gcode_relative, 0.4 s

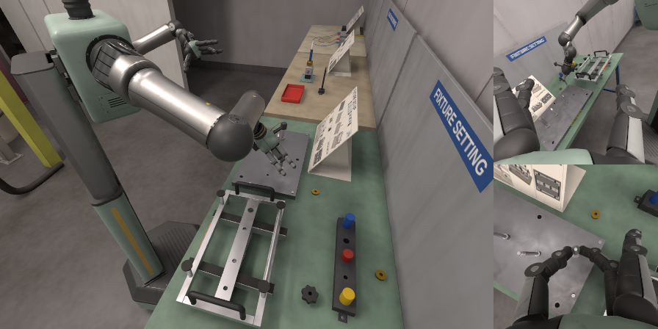R 506 -393 167, 53 -25 -81, -39 -92 3, 6, tips 0 -13 145, 23 83 144, 0 11 146, -23 86 142. L 441 89 429, -23 -96 -14, -87 27 -42, 126, tips 0 76 145, 23 -103 129, 0 -74 147, -23 -103 129. Base. Camera -30 -919 772, 43 62 -66, 81 -59 -2

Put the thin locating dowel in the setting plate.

T1 G91 G1 X13.0 Y48.8 Z-21.1 A-0.6 B-0.1 C3.5 S0.0
T2 G91 G1 X0.2 Y0.6 Z-0.1
